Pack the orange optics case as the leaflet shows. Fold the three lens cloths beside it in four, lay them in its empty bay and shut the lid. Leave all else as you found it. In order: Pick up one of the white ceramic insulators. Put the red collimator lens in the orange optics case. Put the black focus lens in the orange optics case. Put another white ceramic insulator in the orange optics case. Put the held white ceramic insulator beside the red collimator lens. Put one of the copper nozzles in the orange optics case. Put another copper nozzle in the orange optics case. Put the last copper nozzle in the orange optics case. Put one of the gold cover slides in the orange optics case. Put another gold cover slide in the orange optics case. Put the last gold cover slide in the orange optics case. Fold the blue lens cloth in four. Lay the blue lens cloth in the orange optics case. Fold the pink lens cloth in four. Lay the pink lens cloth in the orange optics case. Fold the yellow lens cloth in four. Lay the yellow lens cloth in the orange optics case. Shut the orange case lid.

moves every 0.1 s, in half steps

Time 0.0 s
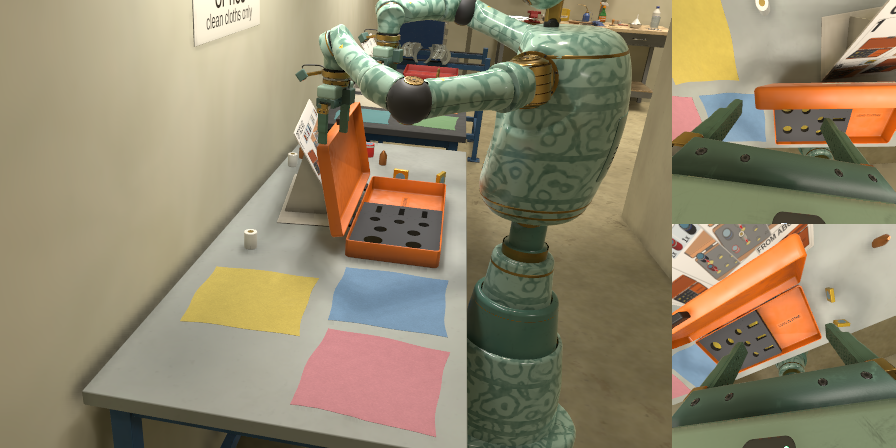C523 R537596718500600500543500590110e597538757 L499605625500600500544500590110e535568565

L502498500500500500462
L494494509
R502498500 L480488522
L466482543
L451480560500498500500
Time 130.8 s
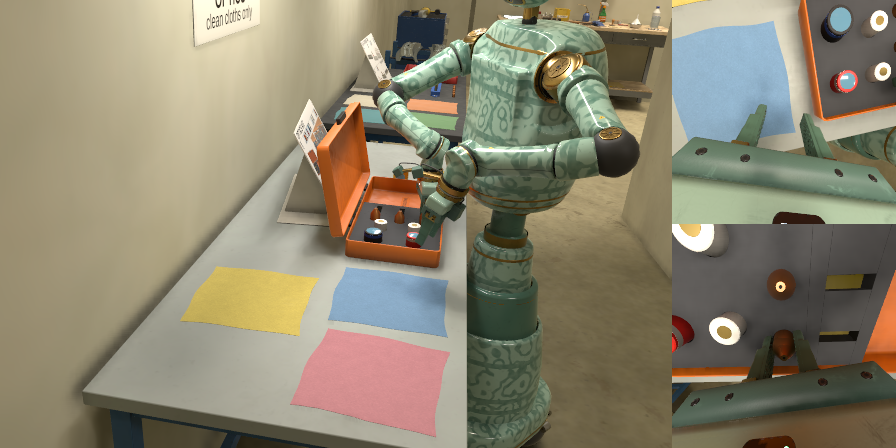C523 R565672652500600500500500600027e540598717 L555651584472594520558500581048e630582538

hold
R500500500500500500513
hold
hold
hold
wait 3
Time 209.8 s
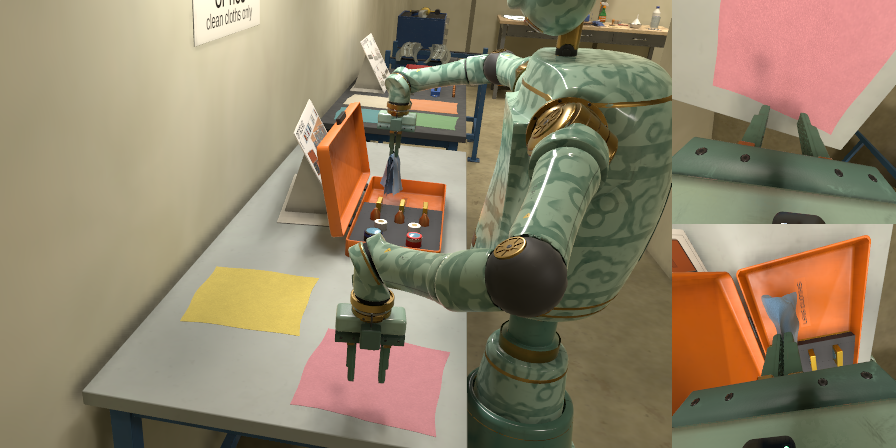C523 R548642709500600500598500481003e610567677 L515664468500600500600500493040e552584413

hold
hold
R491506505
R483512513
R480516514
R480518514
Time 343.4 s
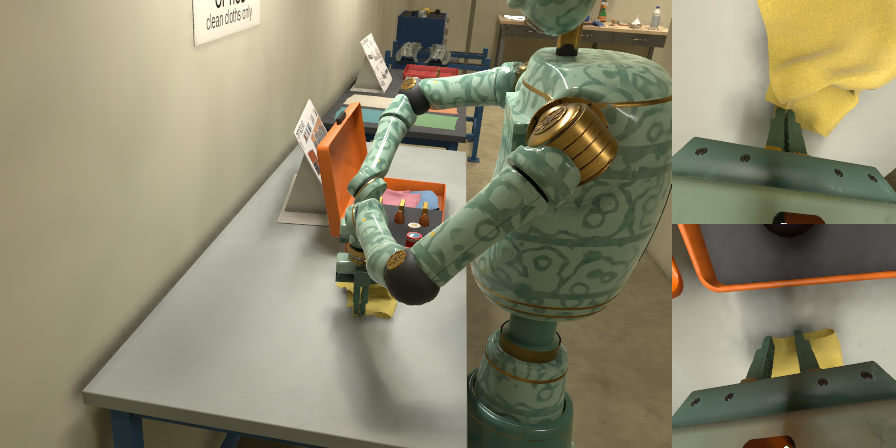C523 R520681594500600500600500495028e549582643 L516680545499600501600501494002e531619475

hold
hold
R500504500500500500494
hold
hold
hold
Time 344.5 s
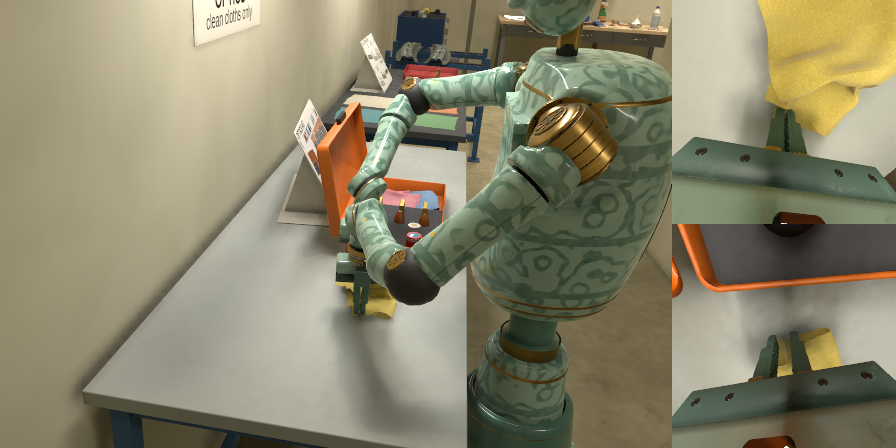C523 R520681594500600500600500495010e549582643 L516680545499600501600501494002e531619475

hold
hold
hold
R501504502502500499495
R501504502502500499495
hold
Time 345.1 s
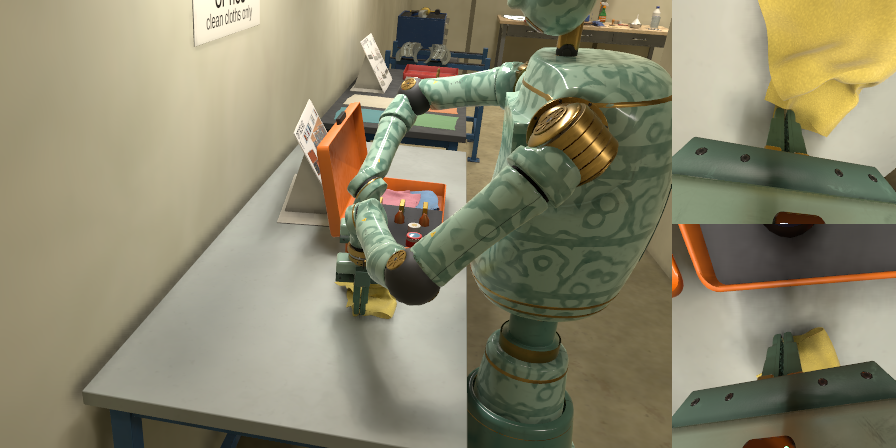C523 R520681594500600500600500495002e549582643 L516680545499600501600501494002e531619475

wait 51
R500498500500502500500 L499496496
R500490500500504500500 L498488494499502498500
R502478499500506500500 L497476492499506498500
R505468496500506500500 L497468492499506498500
R505462496500506500500 L497464491500506500500
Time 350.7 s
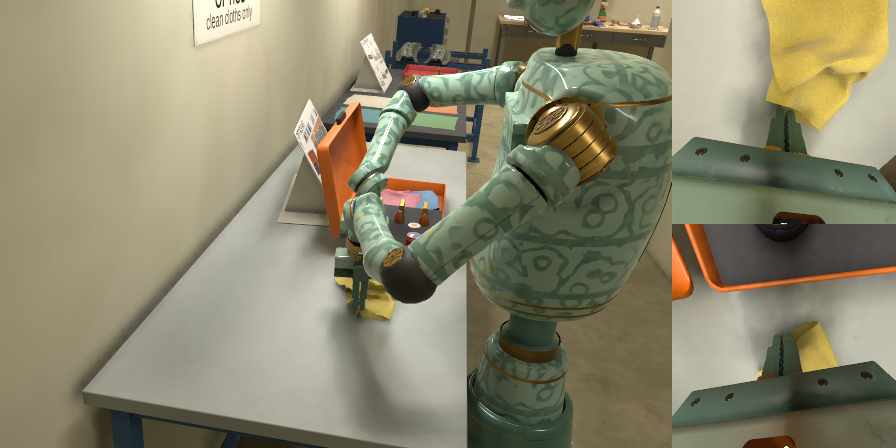C523 R520676593500600500600500492002e549580644 L515675544500600500600500491002e529617474

R506460493500506500500 L497462486500506500500
R507454491500506500500 L497456480497506499500
R509448488499508498500 L498450477499506498500
R509446488499508498500 L495446474500506500500
R510446486500506500500 L497446474500504500500
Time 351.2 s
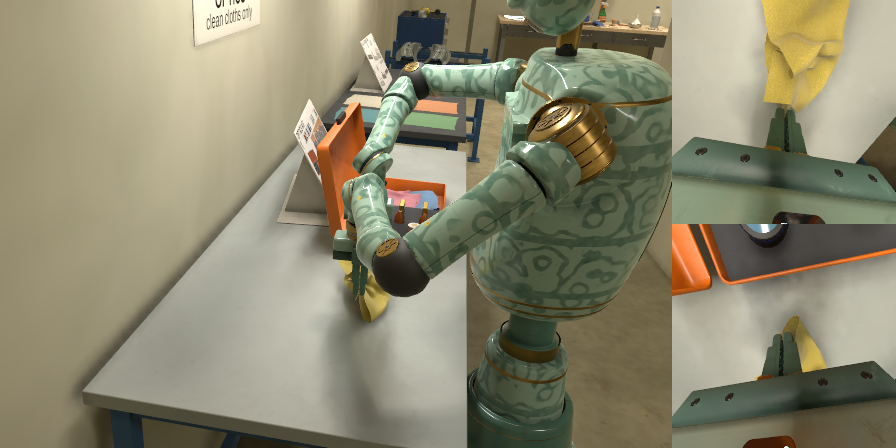C523 R522663591500600500599500485002e550572647 L514663538500600500599500485002e525610468

R510444486500504500500 L497448475500504500500
R512444487502504499500 L499448475499504498500
R514446486502504499500 L502446476497504499500
R513446484499504498500 L506444476
R515446484 L511446477500502500500
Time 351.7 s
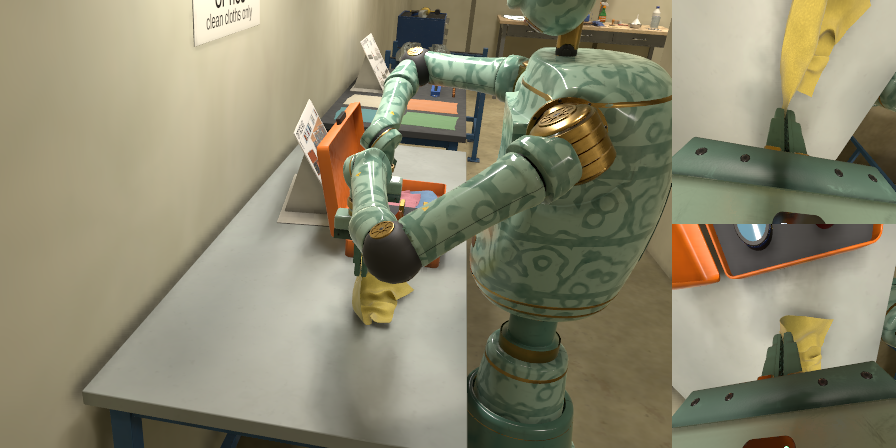C523 R525648587500600500598500481002e550564648 L514648532500600500598500482002e520600461

R517448483 L514446480e489468481
R519448482 L516446479
R519448482 L516446479
R522450484 L517446481
R522452484 L519448482
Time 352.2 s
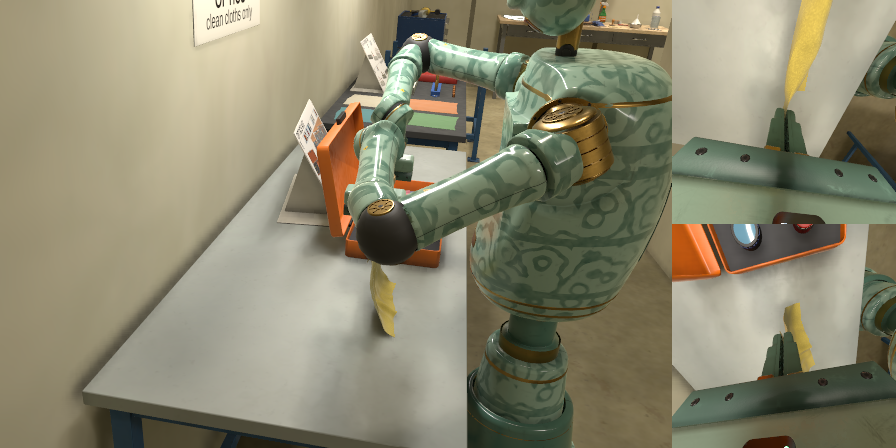C523 R529635583500600500598500481002e550556648 L518635527500600500598500481002e517590455

R524460485 L524456485
R527466486 L527464486
R529470487 L529470487
R528474490 L530472489
R525482493 L525478493
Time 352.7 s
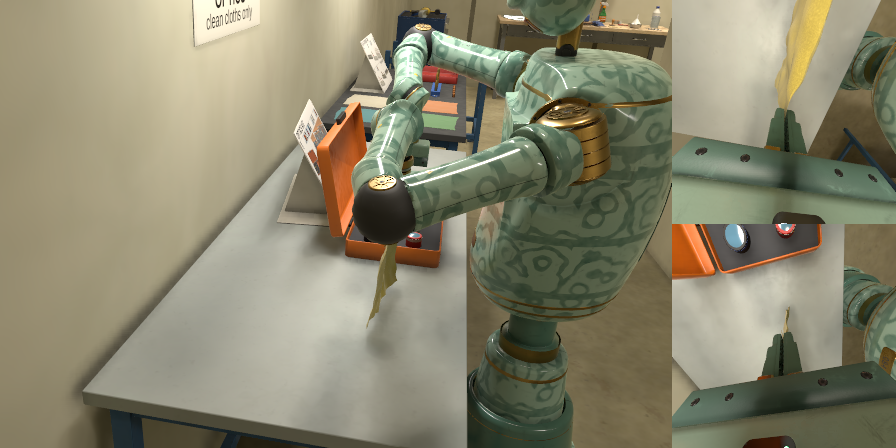C523 R537625579500600500598500481002e550551647 L526624522500600500598500482002e515581453

R519486495 L519486495e498492501
L511494496
R504498499 L504498499
hold
hold
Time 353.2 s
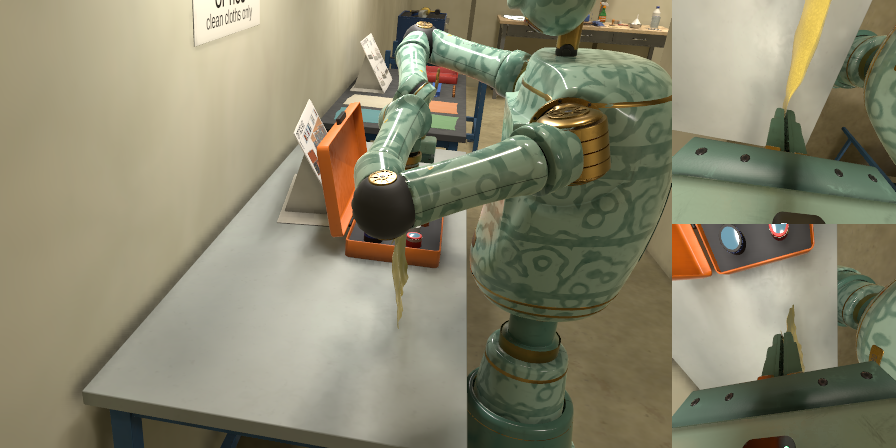C523 R539623578500600500598500481002e551550647 L528622522501600500598499482002e514579453

hold
hold
R504506499 L504508499
R508514499 L507516495501502502500
R510520498 L509520495
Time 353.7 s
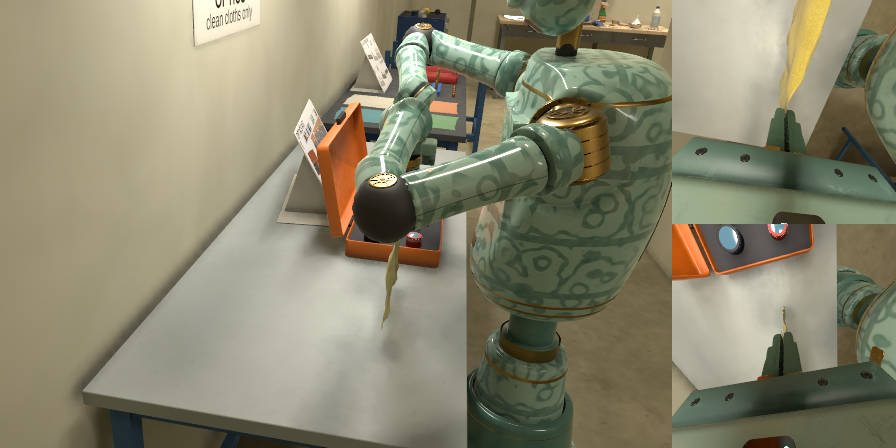C523 R540625578501600500598499481002e550551647 L529624521500600500598500481002e515581452

R508522497 L509522495
R500522500 L501524497
R491524503 L489524500
R474526505 L475526503
R462528507 L462528507
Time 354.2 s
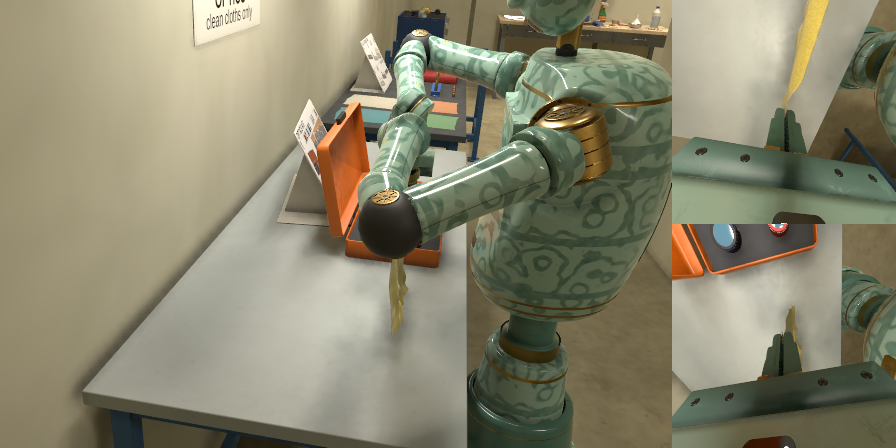C523 R538631578500600500598499481002e549555646 L527630521500600500598500481002e517586451

R452534509501500502500 L452536509e512536504
R447542511 L447542511e514542508
R442548511 L444548510e515542512
R440550511 L442552511
R440552511 L440556511
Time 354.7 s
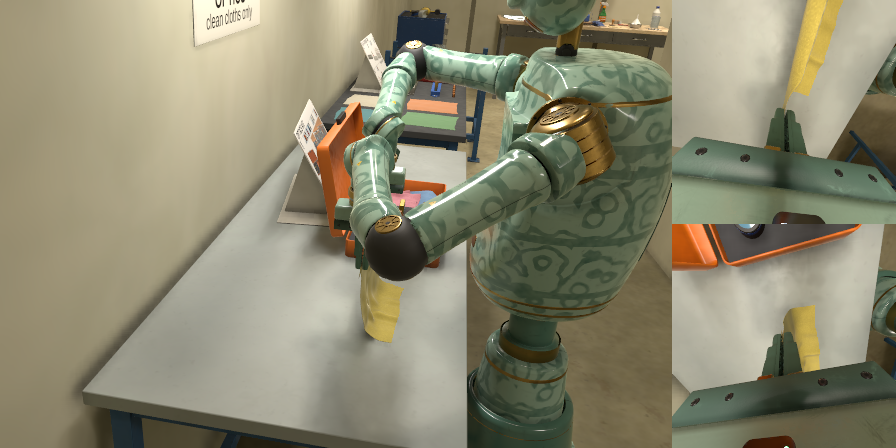C523 R523643581500600500598500481002e547561644 L512642524501600500598499481002e521597453

R440554511 L441554513
R443552512 L443554512
R447550511 L447552511
R452546509 L455546510
R462540506 L462540507
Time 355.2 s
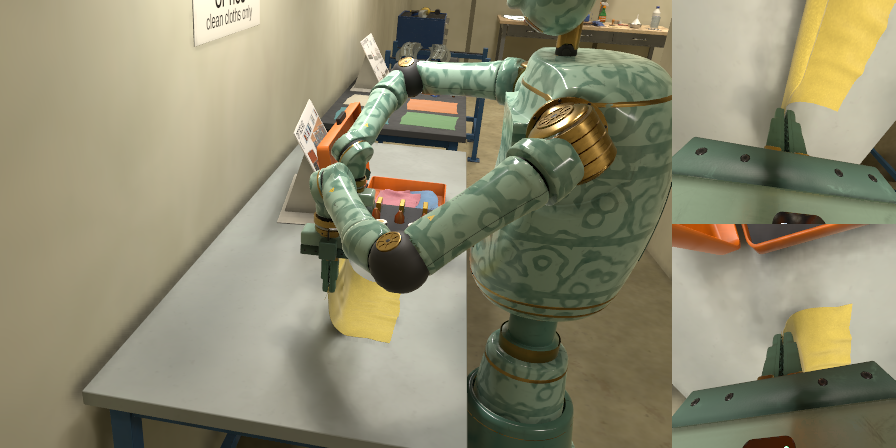C523 R509658584501600500598499481002e544571638 L497657527501600500598499480002e523605460

R474530503 L474530505
R486518503 L486520503
R500510500 L500510500
R509504497 L510502498500500500500
R523498494 L524498495
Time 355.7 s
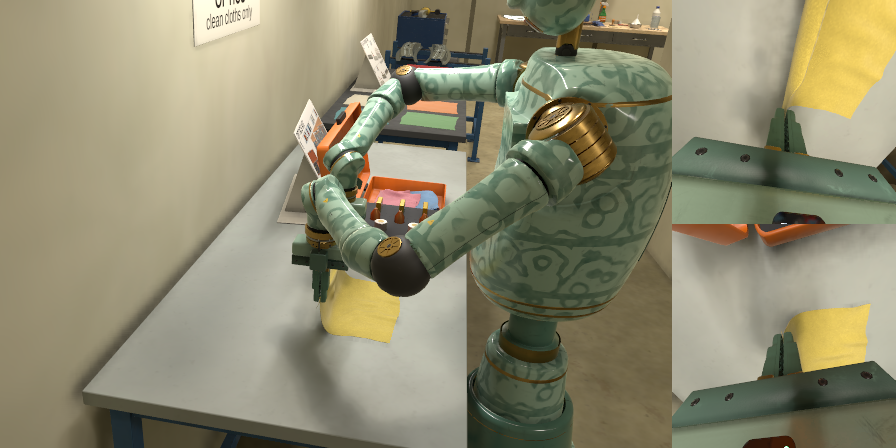C523 R506663585500600500598500481002e543574636 L495662527500600500598500480002e524607462

R536496493 L534498494
R546502492 L544502492e515512482
R550512492 L550512490
R552524490 L552524490
R550534490 L550532490
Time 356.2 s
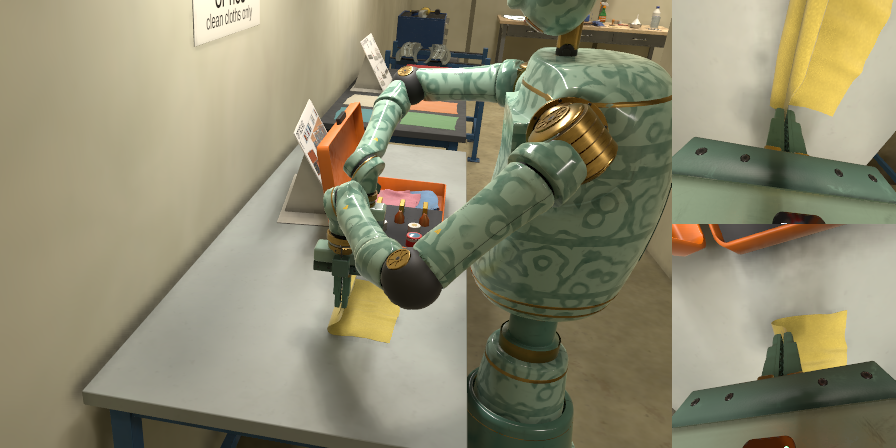C523 R517665582499600500598501481002e545575639 L506665525500600500598500480002e528610457

R544540492 L543538490
R536540493 L538540493
R528538494 L528538494
R522534496 L520534497
R512526498 L514526497
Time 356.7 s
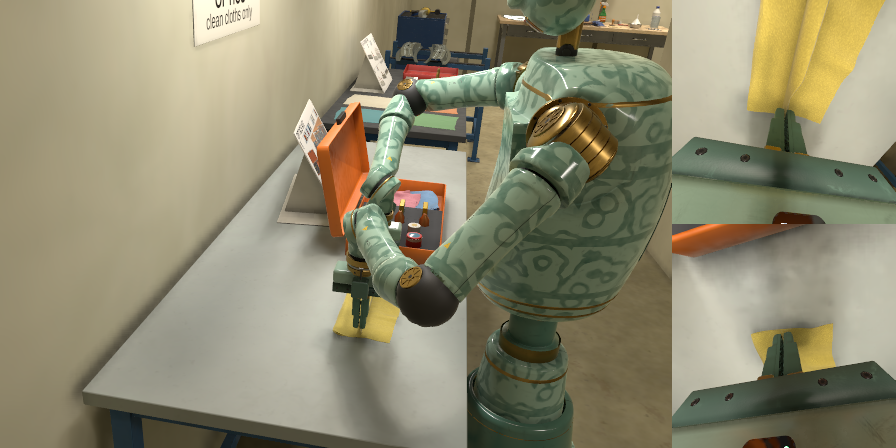C523 R526676581500600500598500481002e546583638 L515675523500600500598500480002e534616454

R506518498 L508518499
R504508499 L504510499
hold
hold
hold
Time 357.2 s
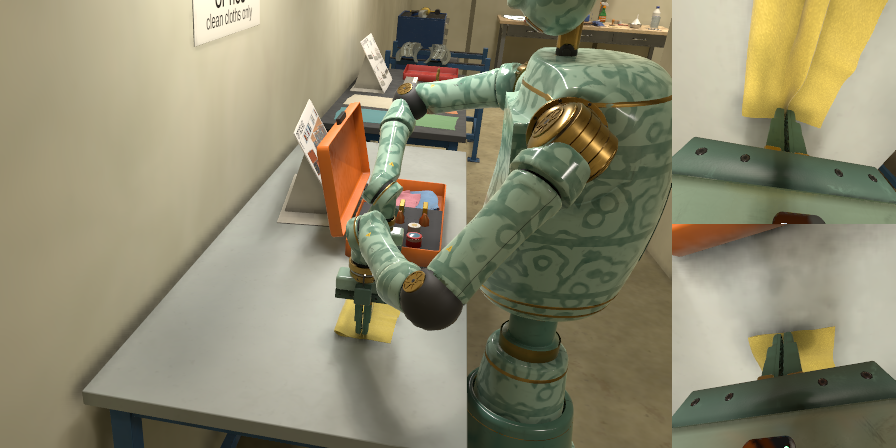C523 R527678581500600500598500481002e546584638 L516677523500600500598500480002e535617454

hold
R507500495 L501500496
R512500491500500500520 L499500492500498500519
R508502493
hold
hold
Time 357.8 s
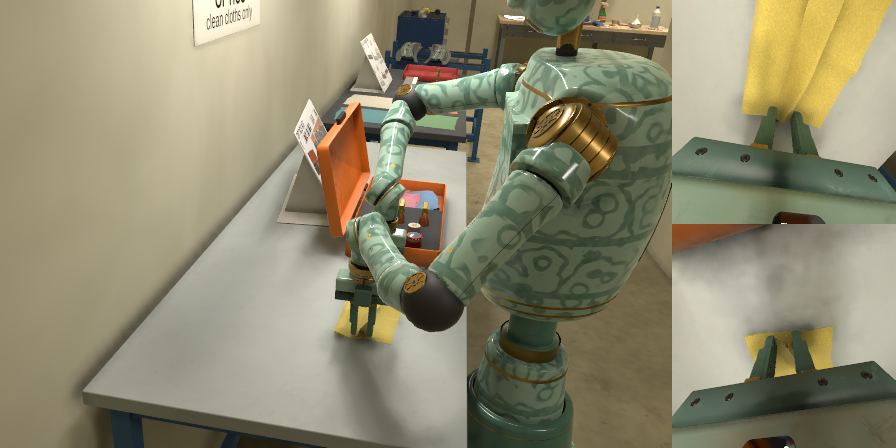C523 R529679579500600500598500481022e546585637 L516678522500600500598500481021e535616453

R502498499
R510498498 L508498497
R518496496 L518496496
R524496495 L526496495
R528496496 L528496496
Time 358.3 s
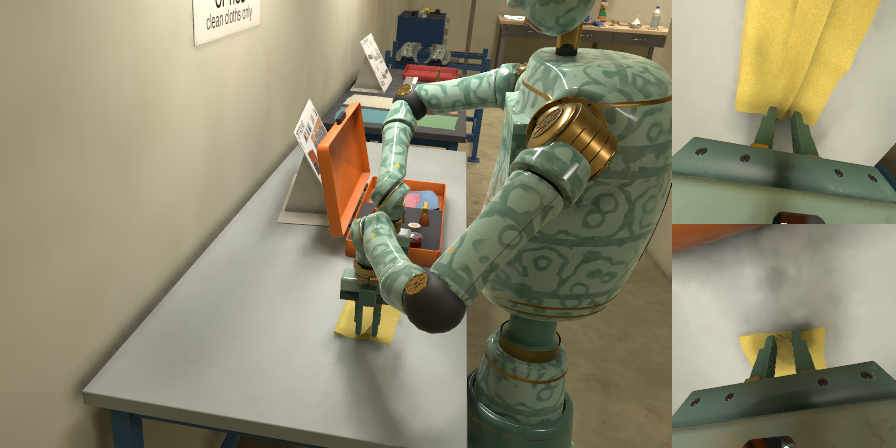C523 R532678579500600500598500481022e547585638 L519677521500600500598500481021e536616452

R528494496 L526494495
R524488496 L524486496
R516476496 L518476498
R512468498 L510468498
R504462501 L504462499
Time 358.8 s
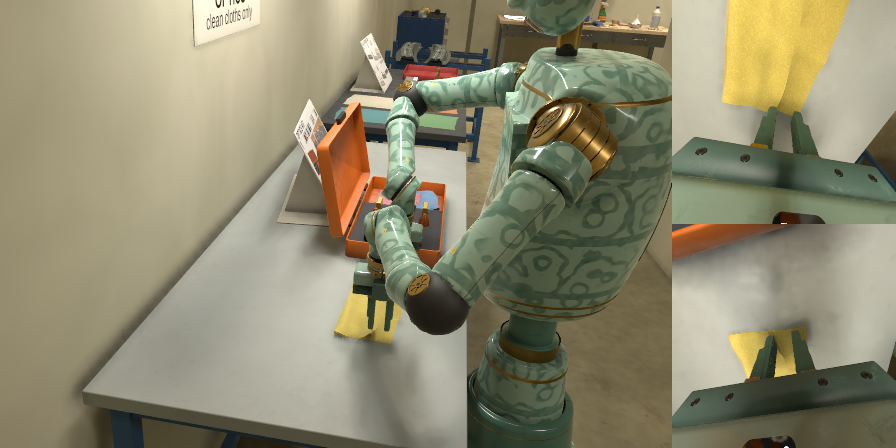C523 R537673578499600500598501481022e547582640 L525672520500600500598500481021e536615450

R498462501 L498462501
R498476501 L498476501
hold
hold
hold
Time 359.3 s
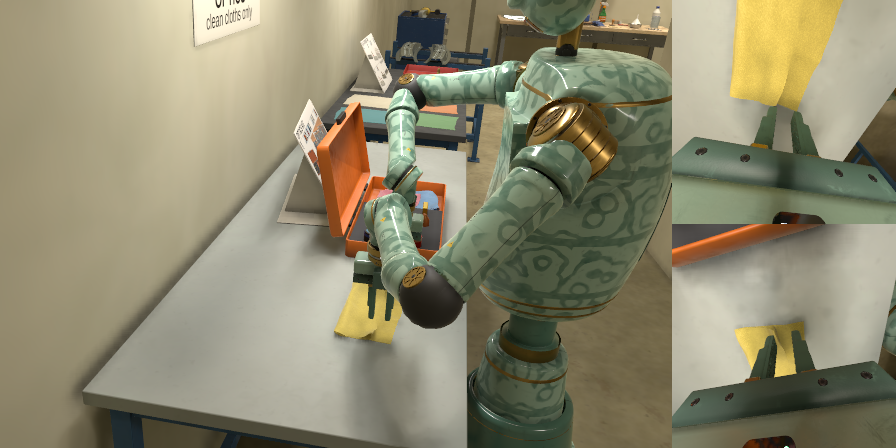C523 R537668578500600500598500481022e547579641 L524667520500600500598500481021e534613449

R465506492 L473508514500502500500
R431516485499502498500 L446518526498504501500
R420528480 L435530532e493516545
R429536479 L440538533
R451538482 L460540525
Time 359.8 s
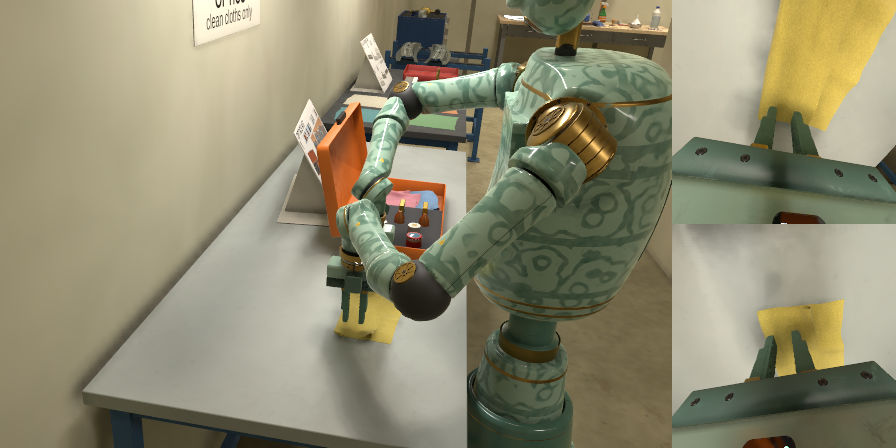C523 R520675574501600500598499480022e543583632 L511674527501600499598499479021e532615459

R474534486 L478534516
R493524492 L494524507
R507516495 L507514502
R522508496 L522508496
R534502494 L534502494
